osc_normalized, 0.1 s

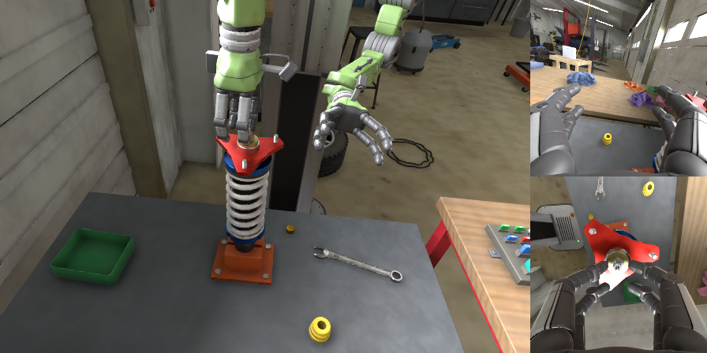R 588 -86 405, 0 0 -100, 100 -3 0, 28, tips 18 -22 147, 18 22 147, -18 22 146, -18 -22 147. L 532 129 371, 100 8 -1, 8 -98 17, 109, tips 18 62 146, 18 -62 146, -18 -62 147, -18 62 147. Base. Camera 1073 21 726, -75 -8 -65, -16 98 6

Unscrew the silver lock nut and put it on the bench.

[0.000, 0.000, 0.000, -0.001, 0.002, 0.023, 0.71, 0.000, 0.013, 0.000, 0.000, -0.013, 0.000, 0.000, -0.006, 0.000, 0.000, 0.013, 0.000, 0.000, 0.000, 0.000, 0.000, 0.000, 0.000, -0.72, 0.000, 0.000, 0.000, 0.000, 0.000, 0.000, 0.000, 0.000, 0.000, 0.000, 0.000, 0.000, 0.000, 0.000, 0.000]
